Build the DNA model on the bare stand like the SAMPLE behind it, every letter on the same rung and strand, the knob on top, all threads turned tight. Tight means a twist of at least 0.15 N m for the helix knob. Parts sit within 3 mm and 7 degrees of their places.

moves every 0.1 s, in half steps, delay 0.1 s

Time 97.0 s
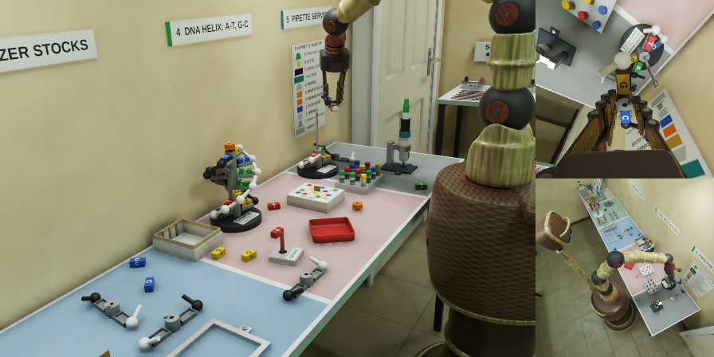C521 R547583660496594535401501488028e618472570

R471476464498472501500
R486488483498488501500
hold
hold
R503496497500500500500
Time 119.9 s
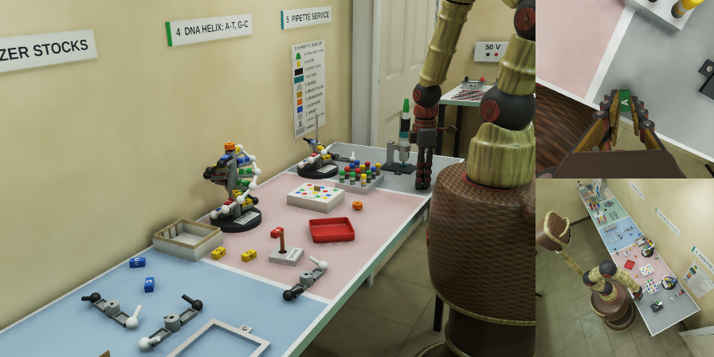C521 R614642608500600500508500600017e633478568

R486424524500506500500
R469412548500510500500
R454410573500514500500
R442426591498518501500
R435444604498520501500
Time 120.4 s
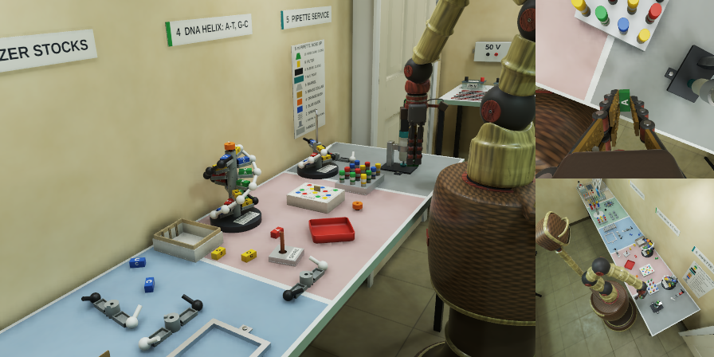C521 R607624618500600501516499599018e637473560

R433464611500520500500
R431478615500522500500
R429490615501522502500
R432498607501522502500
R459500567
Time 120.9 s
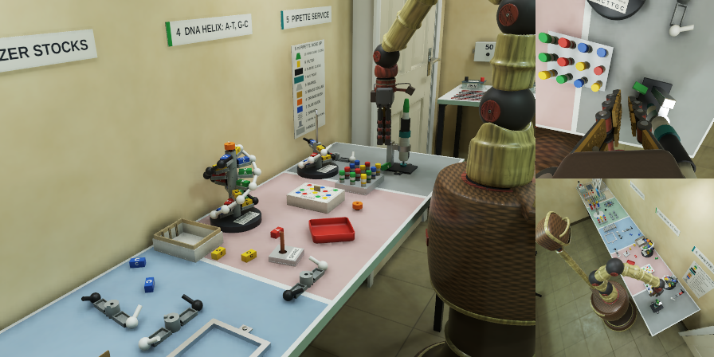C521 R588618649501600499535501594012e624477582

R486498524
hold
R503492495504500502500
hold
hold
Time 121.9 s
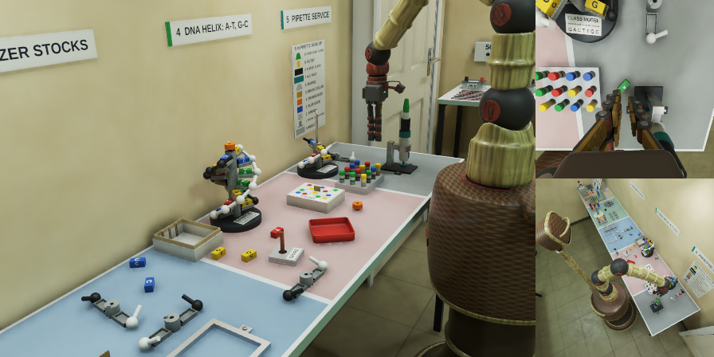C521 R586616652501600499558500581012e624478583

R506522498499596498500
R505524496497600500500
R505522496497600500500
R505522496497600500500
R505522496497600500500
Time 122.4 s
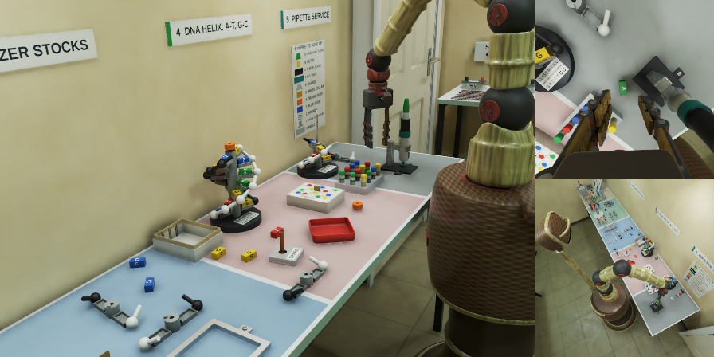C521 R587622652500600497599500512049e623480587

R503522497497600500500
R503522497498600501500
R503524497498600501500
R503524497498600501500
R502526499500594503500
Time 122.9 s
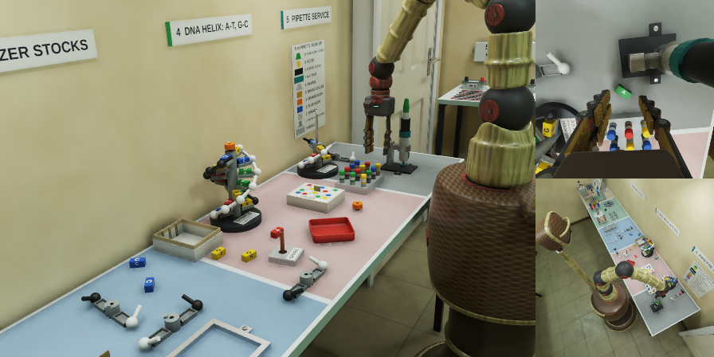C521 R588629652497600496573500432049e622482591

R502526499500586503500
R503522497500564503500
R503514497498542501500
R500506497500520500500
hold
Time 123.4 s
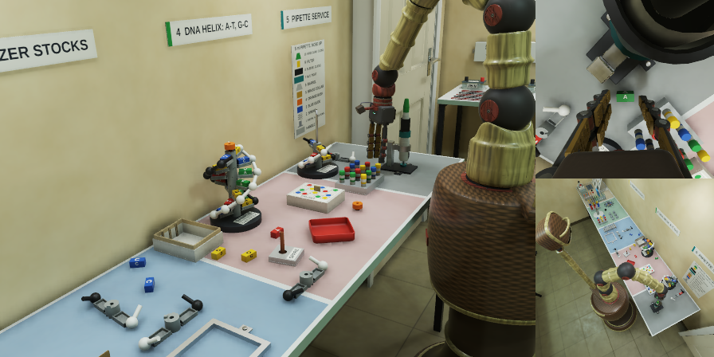C521 R588635652493600498524499403049e622485593

hold
hold
R502510496502498493500
R502522496504498486500
R499532496506498488500
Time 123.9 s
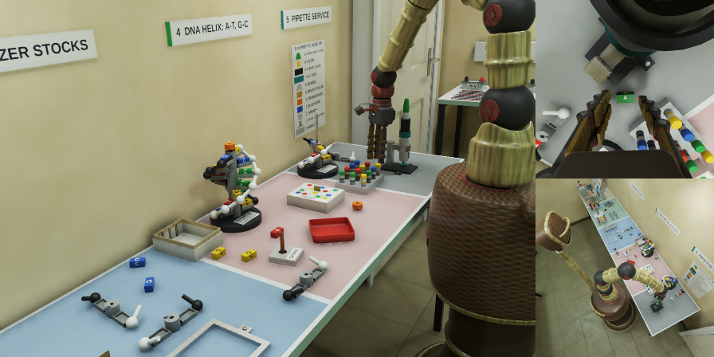C521 R588636652496600499524500403049e621485594

R499528498
R502522496
R503514497
R502506499500500500500
hold
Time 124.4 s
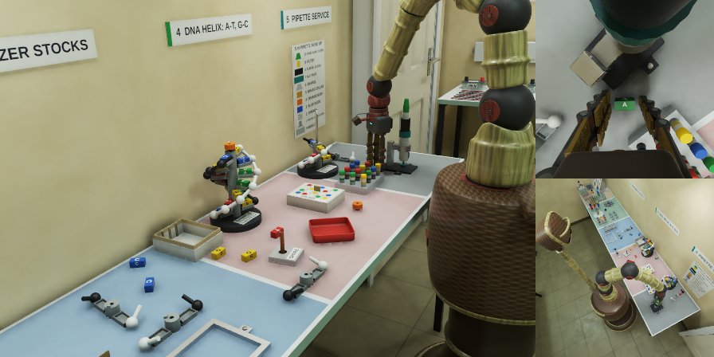C521 R588643652500600501524500403049e617489597

hold
hold
R503496497500500500480
hold
hold
hold
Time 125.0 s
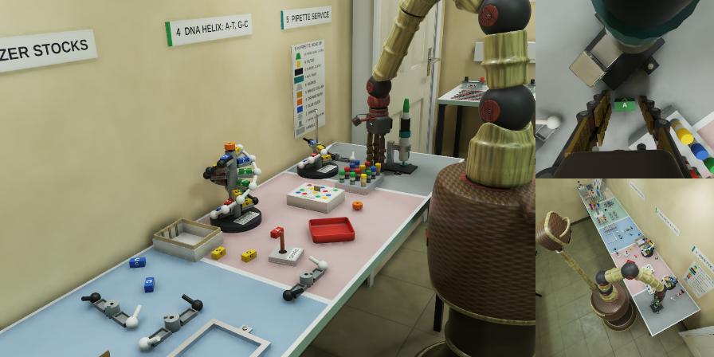C521 R588643652501600500524500403049e617489597

hold
hold
hold
hold
R500494497
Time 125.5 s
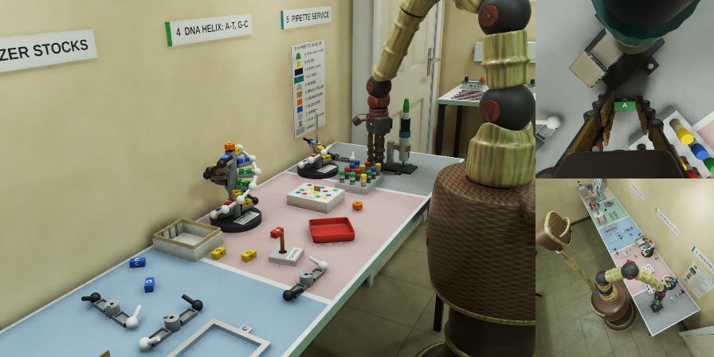C521 R588643652501600500524500403035e617489597

R500482500500500500493
R500468503500496500504
R497448513501478502500
R495438525500458500500
R489442540500438500500
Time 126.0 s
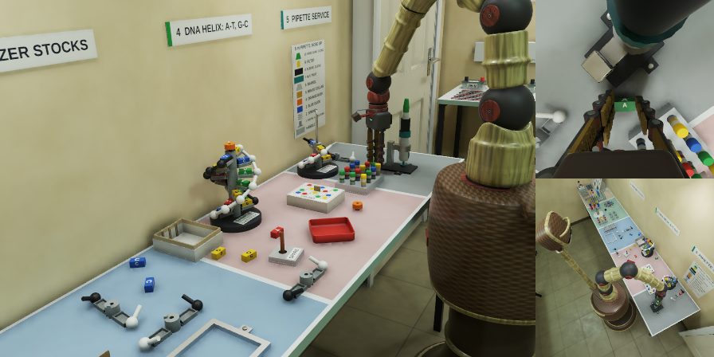C521 R587636654500600501533501406035e619485594

R486458550500426500500
R485476554500418500500
R485484554500418500500
R485490551500418500500
R488494549503418500500
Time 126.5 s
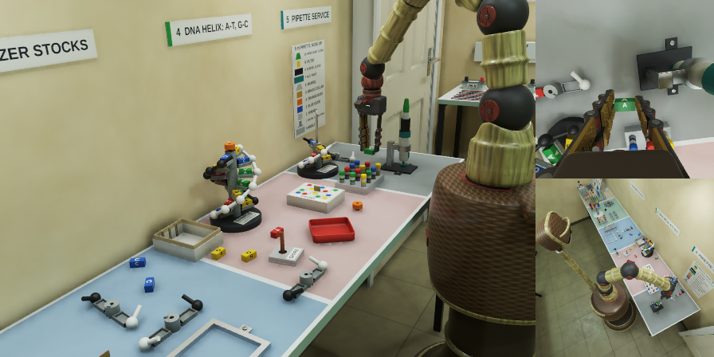C521 R584629665500600500580500440035e618486598

R491498546503416500500
R491498546501416502500
R494500546500418500500
R494500546501418502500
R498498545503418500500
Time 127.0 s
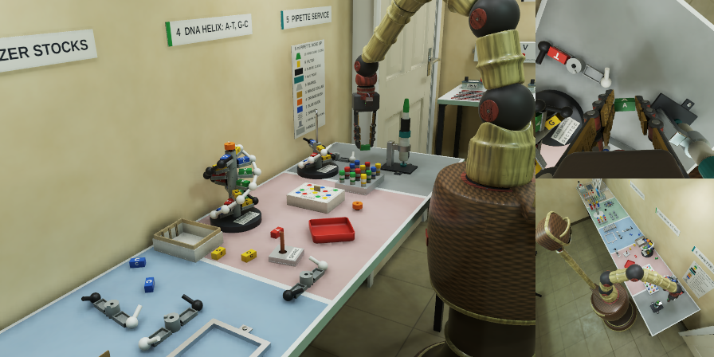C521 R581629678500600500600500507035e616491606

R501498546503418500500
R507498546503418500500
R509500546503418500500
R515498547508420506500
R518500542513424516500
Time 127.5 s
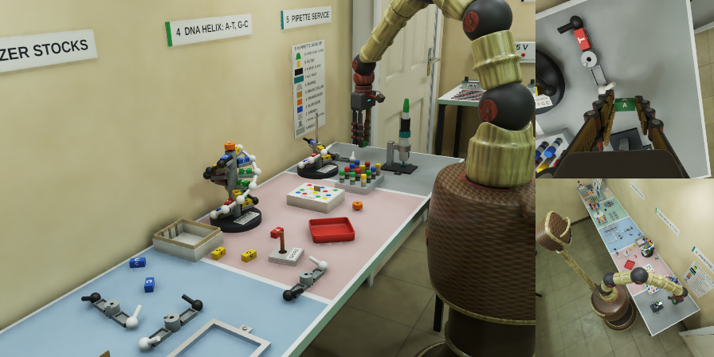C521 R581630690499600501571500570035e615496613

R518500535517434530500
R517500527517446540500
R516500526516454549500
R515504524513458554500
R512508524511460558500
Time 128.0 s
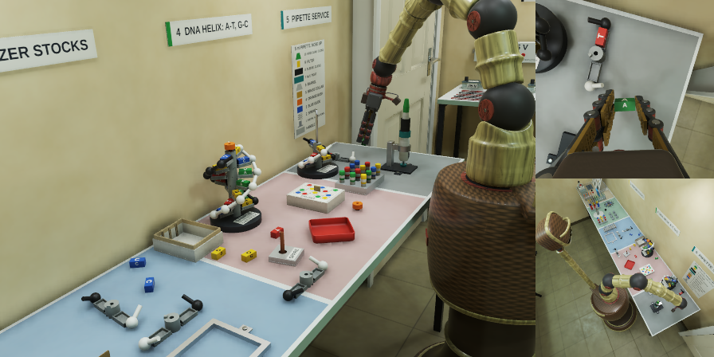C521 R585631699468594506521501598035e629499617

R511514522508460563500
R510518518504458569500
R509524514499460568500
R506528508495464561500
R503524500494474543500
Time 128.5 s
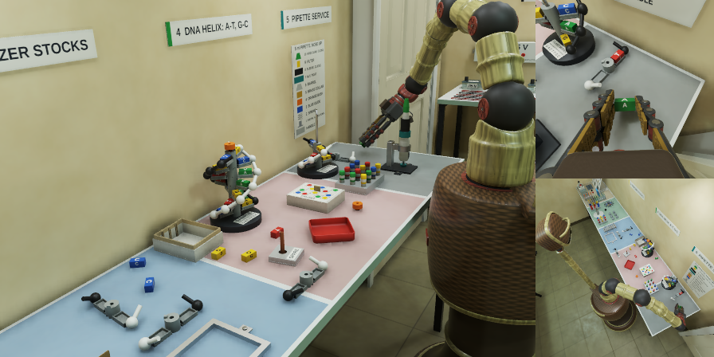C521 R588636705425565489486500599035e643524636

R502516496496484527500
R501504494499492514500
R501498494
R500496497
hold
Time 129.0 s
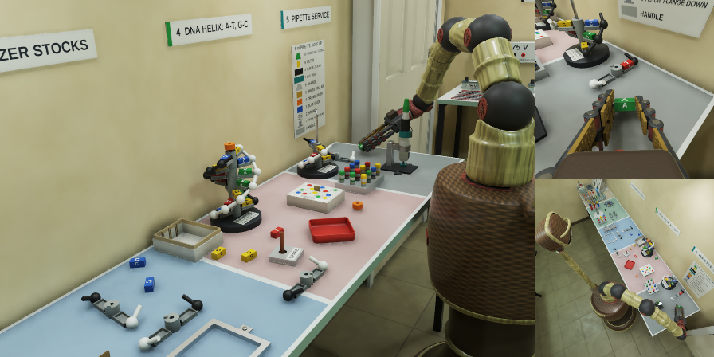C521 R588640705416550479476499597035e645534641

R500498497499500498500
Re498540481
hold
R502496499
R502498499
R502504499
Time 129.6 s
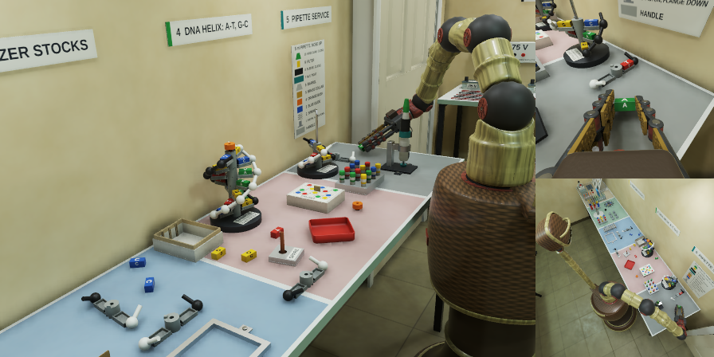C521 R588640705416551479476500597035e645534641

R500510497
R500512497
R502508499
hold
hold
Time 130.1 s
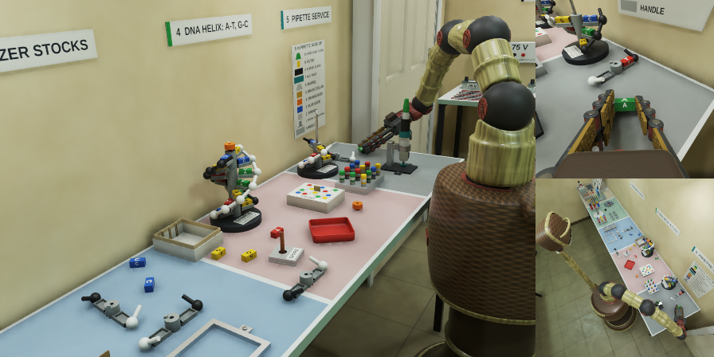C521 R588643705416551479476500597035e645536642

hold
R500496497500500500511
hold
hold
hold
hold
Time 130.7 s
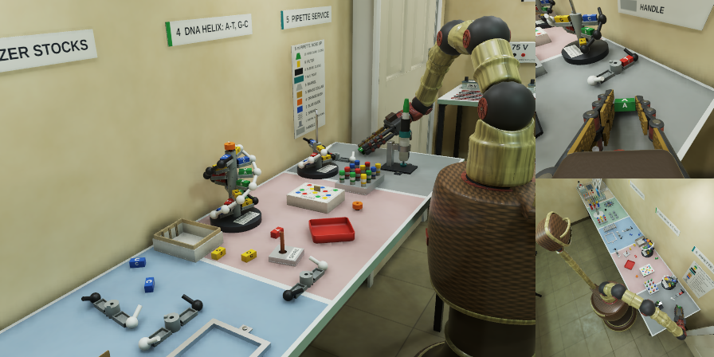C521 R588643705417551479476500597038e645536642

hold
R503494497
R513488500500500497500
R521480501504500489500
R523476502509500464500
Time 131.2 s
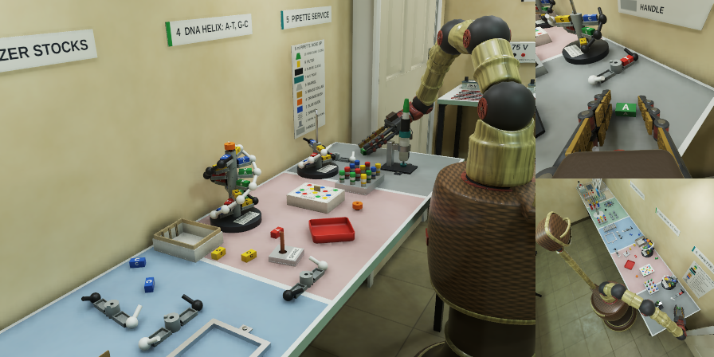C521 R590642705418553479476500597046e646534641

R516474500513502440500
R506474501515512426500
R502478499512526423500
R500482500508542431500
R500484500503552441500
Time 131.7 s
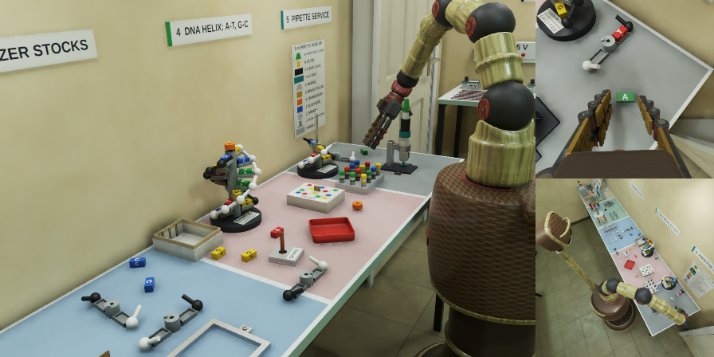C521 R592637706457590496492501600046e633510626

R499488498498560450500
R496488498495566455500
R493488495488572460500
R491490495485578466500
R489492496487582474500
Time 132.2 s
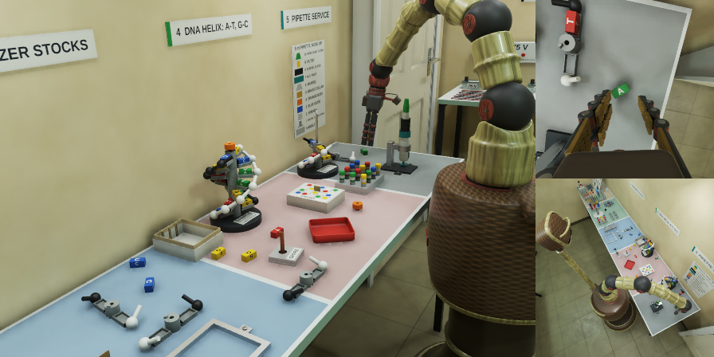C521 R591635705490599503542501591046e623503621

R488498494491586486500
R488498494496586495500
R487500490499582498500
R487500493500568500500
R488502494500548500500
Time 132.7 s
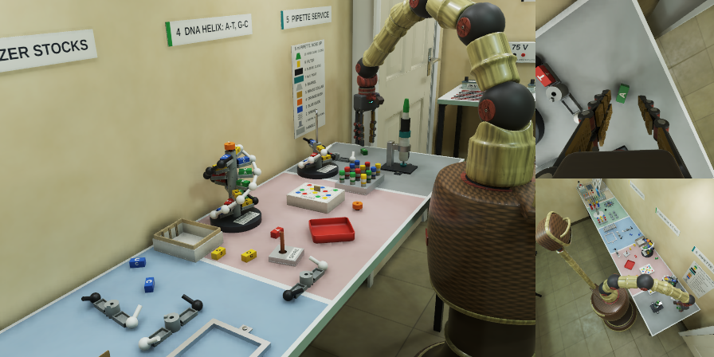C521 R587635704500600500593500537046e616506623

R495500497500528500500
R499498498500512500500
hold
hold
R502508499501512502486
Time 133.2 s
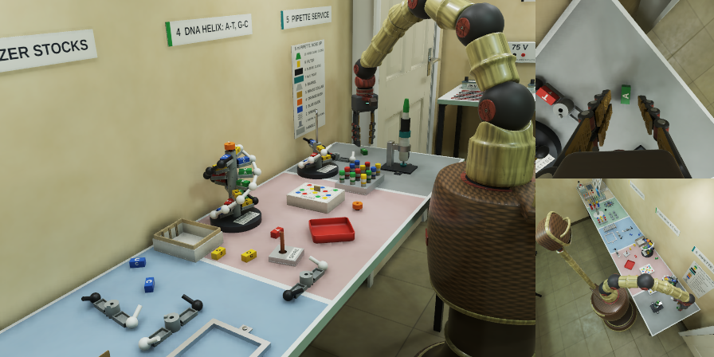C521 R586636705500600500597500525046e616506623

R506520501500522503500
R506528501498520501500
R503526500
R500520497
R502514496
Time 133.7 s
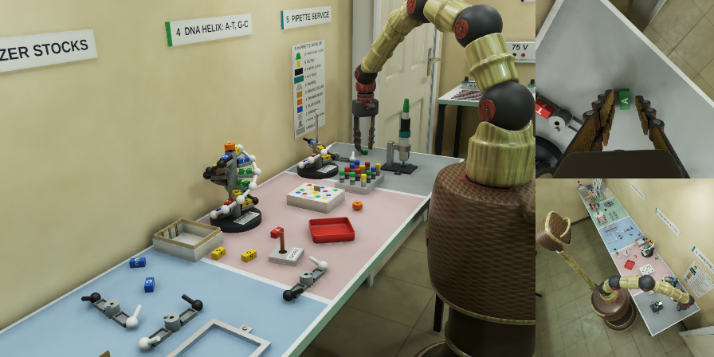C521 R586642705499600499599501514032e615510625

hold
R502500499
hold
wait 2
R503496497500500500480
hold
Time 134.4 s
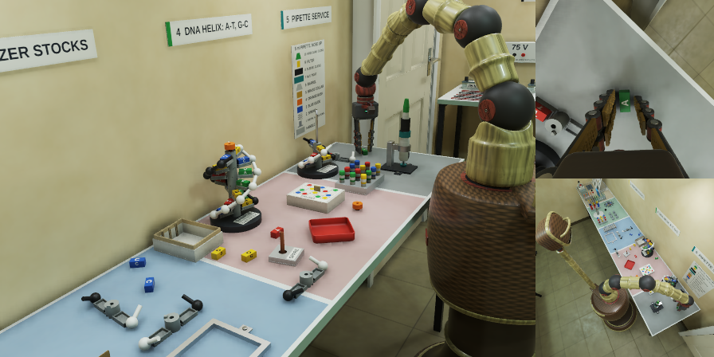C521 R586643705500600500599501514032e615510626

hold
R500496497
hold
hold
hold
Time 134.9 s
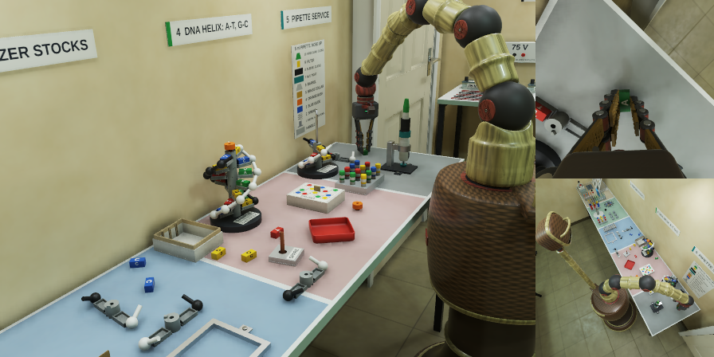C521 R586643705500600499599500514018e615510626

hold
R500490497503500500494
R499478496
R494454492500492500500
R487430487500478500500
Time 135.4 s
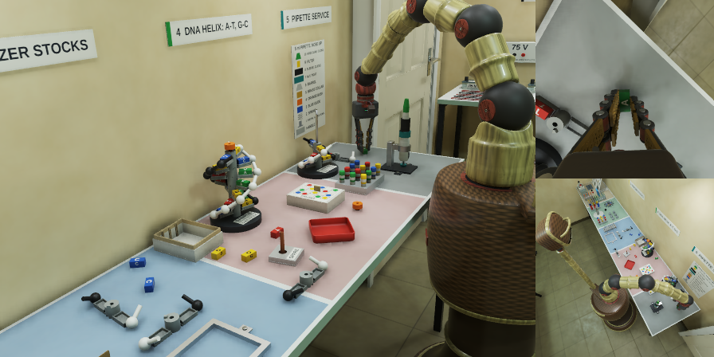C521 R586641704500600501599500514017e615509625

R475416476500458500500
R460418460500442500500
R443438449499432498500
R431472440499428498500
R430508439499432498500
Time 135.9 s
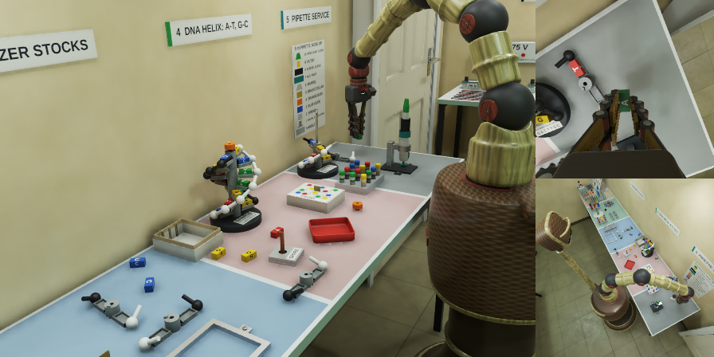C521 R575624695500600501580500560017e612498614

R437532445498442501500
R456540459500456503500
R477536475500472503500
R492522491
R500508497500496500500
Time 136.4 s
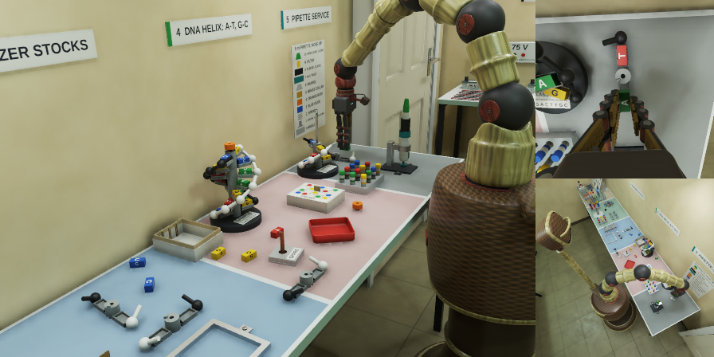C521 R564633686500600500556500583017e606501613

hold
hold
hold
R500508497
R499522498499502498500
R499532498
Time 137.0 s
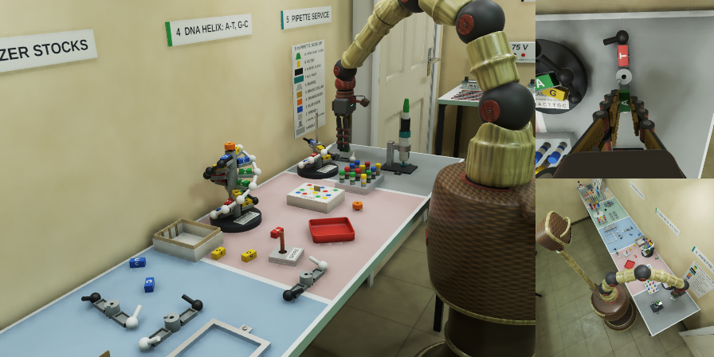C521 R564635686500600500555500583017e605502614

R500530500
R503522497
R502512496
R502506496
R500504497
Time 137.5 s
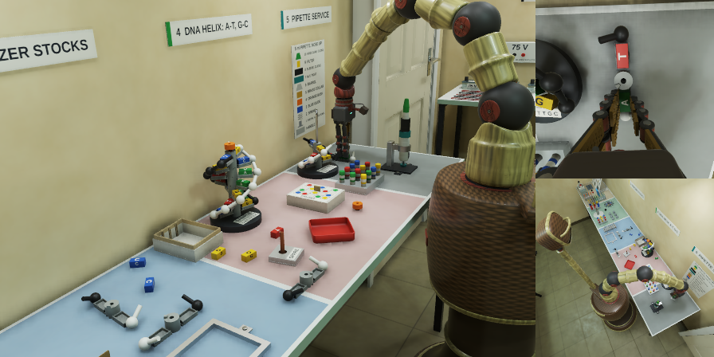C521 R564641687501600499556500583017e604506616

R502502499
hold
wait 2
R500496497500500500526
hold
hold
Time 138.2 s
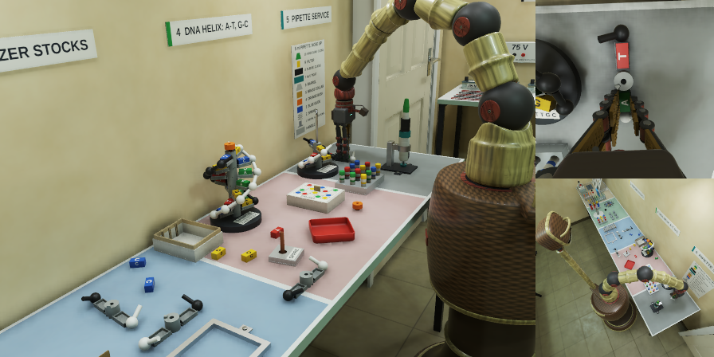C521 R564642687501600499556500583017e604506616

hold
hold
hold
hold
hold
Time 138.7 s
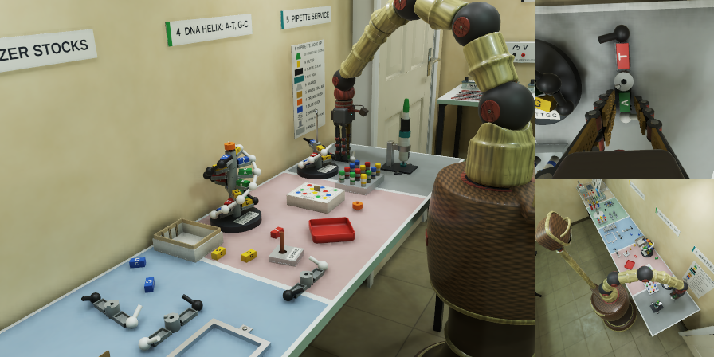C521 R564642687501600499556500583037e604506616

hold
hold
R498482501
R489460506
R474446516501500502500
R461450524501500502500
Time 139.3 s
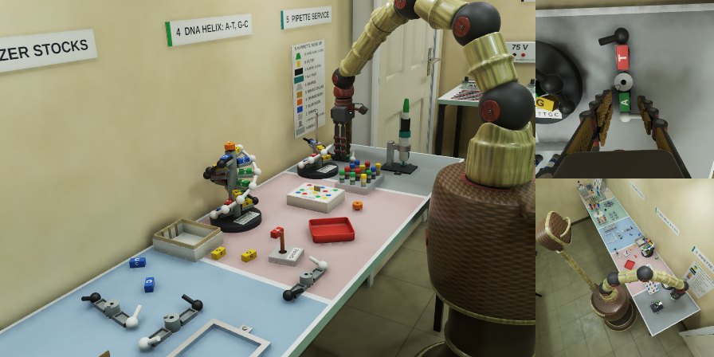C521 R563638688501600499556500583043e604504615

R463466525501500502500
R480484514
hold
hold
hold
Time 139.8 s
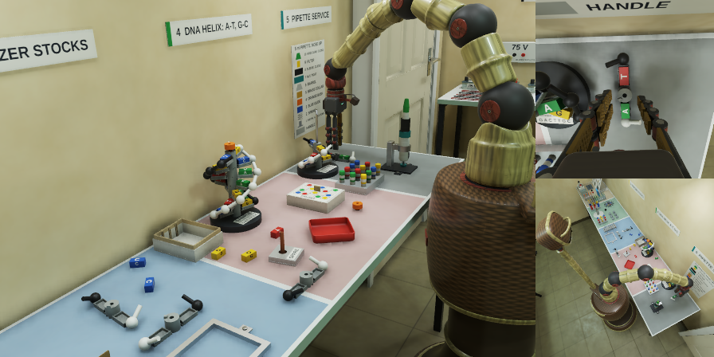C521 R557633692500600500556500583043e602505616

hold
hold
R499512498
R499528498
R499542498
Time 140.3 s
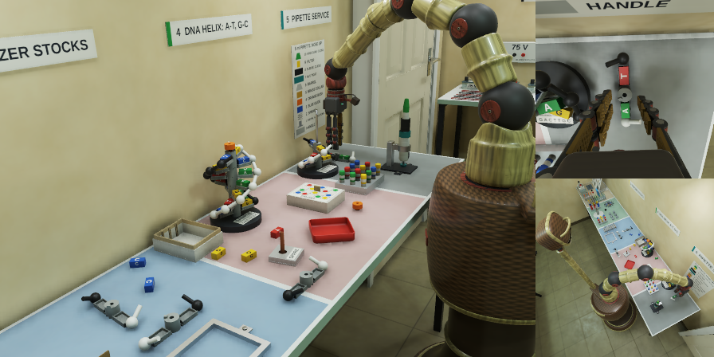C521 R557634692500600500556500583043e601507617

R500538500
R502526499
R503516497
hold
hold
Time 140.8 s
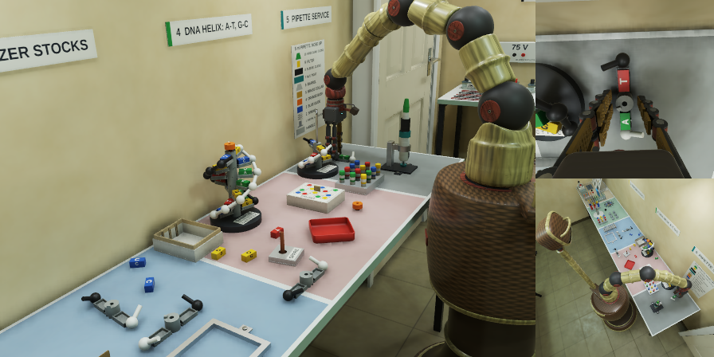C521 R556642692500600500556500583043e600510619

hold
hold
R500496497501500502477
hold
hold
hold
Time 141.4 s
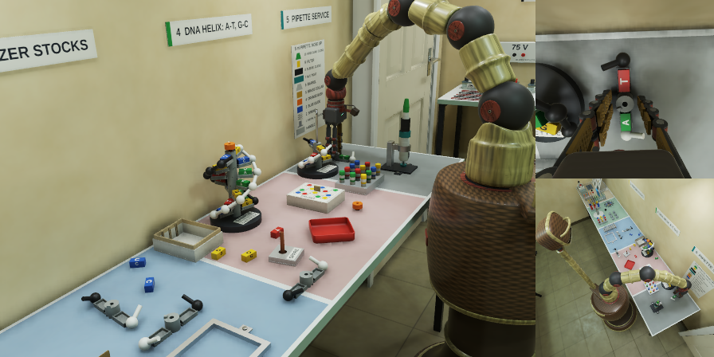C521 R556643692499600500556500583042e600510619

hold
hold
hold
hold
R503494497
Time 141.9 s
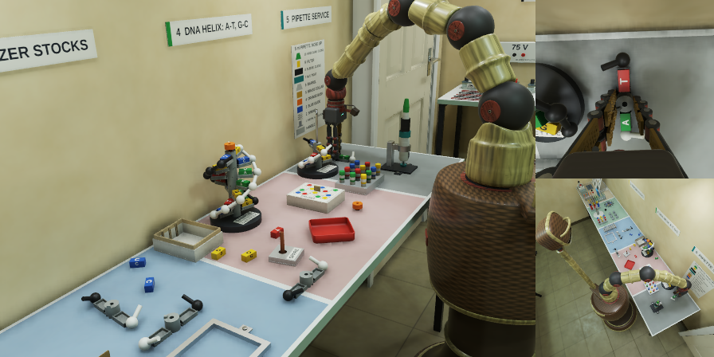C521 R556643692499600500556500583028e600510619

R503482497500500500490
R503460497
R499424496500502500500
R495392491
R486370483500504500500
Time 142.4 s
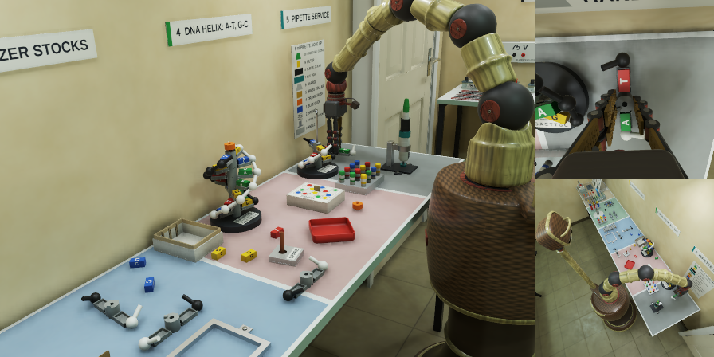C521 R556634691499600500557500583028e602506617

R476364471500506500500
R468366461499508498500
R462366456499508498500
R456374449499508498500
R449382441498508501500
